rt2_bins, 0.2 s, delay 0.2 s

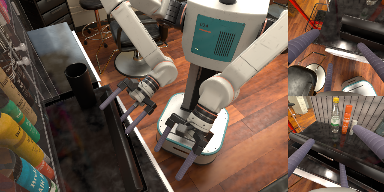R 648 -195 148, 90 -32 -30, 0 -69 72, 116. L 692 33 131, 67 -19 -72, -22 -97 6, 116. Camera 939 68 707, -58 -31 -76, -45 89 -2

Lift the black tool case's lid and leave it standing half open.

0 115 141 131 128 128 128 0 128 128 128 128 128 128 0
